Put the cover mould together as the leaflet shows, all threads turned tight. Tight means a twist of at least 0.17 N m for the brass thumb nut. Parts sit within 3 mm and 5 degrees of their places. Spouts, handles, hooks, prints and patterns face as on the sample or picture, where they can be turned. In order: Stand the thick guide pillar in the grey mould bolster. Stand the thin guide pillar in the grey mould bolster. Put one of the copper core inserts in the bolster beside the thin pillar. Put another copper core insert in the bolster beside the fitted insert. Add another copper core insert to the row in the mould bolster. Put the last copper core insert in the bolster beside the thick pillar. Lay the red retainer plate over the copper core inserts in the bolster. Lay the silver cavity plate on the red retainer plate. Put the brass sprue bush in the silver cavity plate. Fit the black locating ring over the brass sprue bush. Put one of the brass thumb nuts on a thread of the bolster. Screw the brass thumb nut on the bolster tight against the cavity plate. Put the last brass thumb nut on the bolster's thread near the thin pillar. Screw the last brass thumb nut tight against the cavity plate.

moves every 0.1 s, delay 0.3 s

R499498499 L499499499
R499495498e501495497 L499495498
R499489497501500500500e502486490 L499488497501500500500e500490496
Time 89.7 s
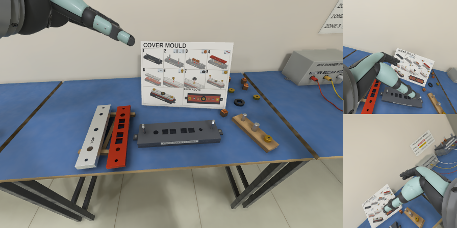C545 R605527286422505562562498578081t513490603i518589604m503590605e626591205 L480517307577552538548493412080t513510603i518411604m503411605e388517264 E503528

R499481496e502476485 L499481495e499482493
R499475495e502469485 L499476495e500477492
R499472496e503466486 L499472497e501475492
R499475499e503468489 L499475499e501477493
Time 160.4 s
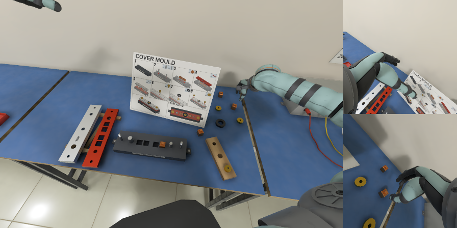C552 R587619378504600502511498599036t512515604i520564605m505564605e618564289 L448519319561552560573493432080t513510603i518411604m503411605e379518239 E484545

R466507524501502502500
R467506513
R477505506
R487504501501500501500
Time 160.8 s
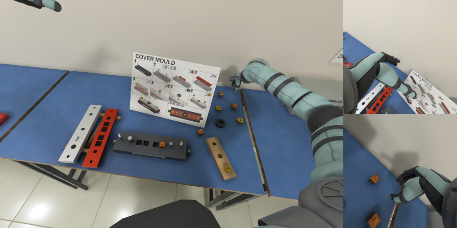C552 R585624397502600503518497598036t512515604i520564605m505564605e603573302 L448519318560552560573493432080t513510603i518411604m503411605e379517239 E484545

R494501499
R498499499
hold
hold
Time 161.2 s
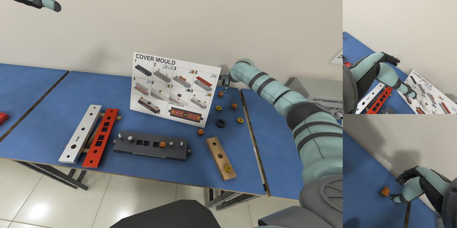C552 R576628401500600503519497598036t512515604i520564605m505564605e595576306 L448519318561552560573493432080t513510603i518411604m503411605e379517239 E484545

hold
hold
R499498498
R498498498
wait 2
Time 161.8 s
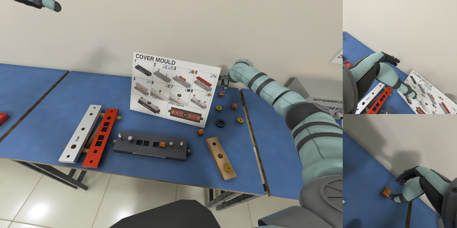C552 R575628401500600503519497598036t512515604i520564605m505564605e595576306 L448519318561552560573493432080t513510603i518411604m503411605e379517239 E484545

hold
R500504499
R501510499500500499500
R501516499
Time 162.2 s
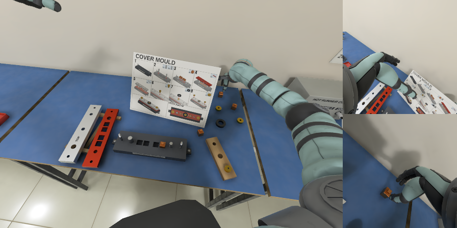C552 R575628401500600503519497598036t512515604i520564605m505564605e595576306 L448519318561552560573493432080t513510603i518411604m503411605e379517239 E484545

R500519500
R500517500
R500512499
R500505498
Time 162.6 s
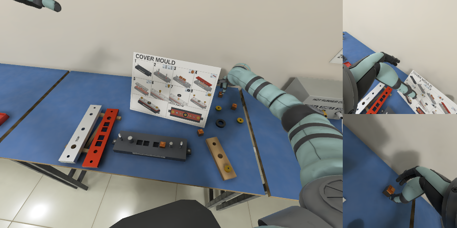C552 R575633401501600503519497598036t512515604i520564605m505564605e593578306 L448519318561552560573493432080t513510603i518411604m503411605e379517239 E484545

hold
R500498499
Rt500503500i500497500m500497500
Rt500505500i500495500m500495500
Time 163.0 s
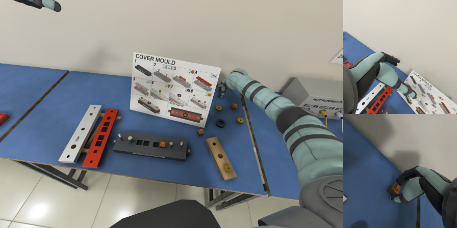C552 R575639401501600503519497598036t512515604i520564605m505564605e591581306 L448519318561552560573493432080t513510603i518411604m503411605e379517239 E484545

Ri500495500m500495500
Rt500505500i500495500m500495500
Rt500504500i500495500m500495500
Rt500504500i500495500m500495500
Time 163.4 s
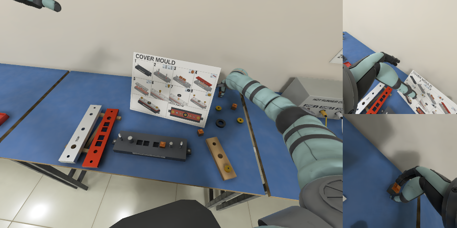C552 R575639401501600503519497598029t512518604i520560605m505560605e591581307 L448519318561552560573493432080t513510603i518411604m503411605e379517239 E484545

Rt500504500i500494500m500495500
Rt500501500i500499500m500499500
Rt501507498i499496499m500496498
Rt502515495i499493497m500493496
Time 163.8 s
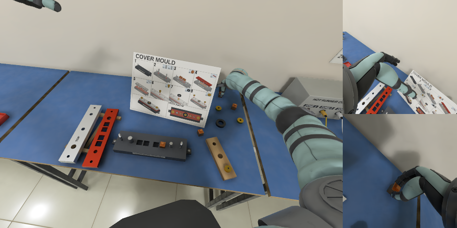C552 R575639401501600503519497598021t512522605i520555606m505555606e591581307 L448519318561552560573493432080t513510603i518411604m503411605e379517239 E484545

R500497498t502519494i499491497m500491496
R500493498
R500488499i498490497m500491497
R499482499
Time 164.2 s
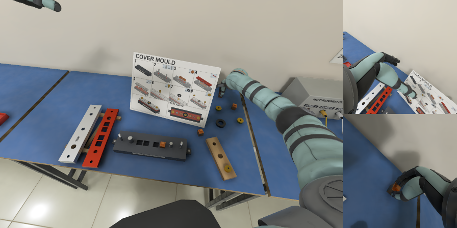C552 R575639401501600503519497598018t513523604i520554605m505554605e591581307 L448519318561552560573493432080t513510603i518411604m503411605e379517239 E484545

R499479498t502518494
R499480498
R500484499
R500490499
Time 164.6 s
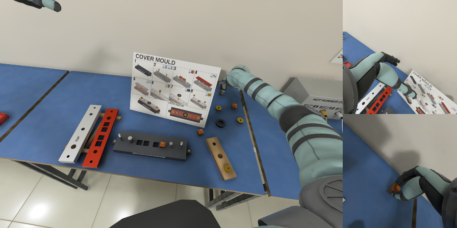C552 R575634401501600503519497598018t513523604i520554605m506554605e592579306 L448519318561552560573493432080t513510603i518411604m503411605e379517239 E484545

hold
hold
hold
R505497496501500500500
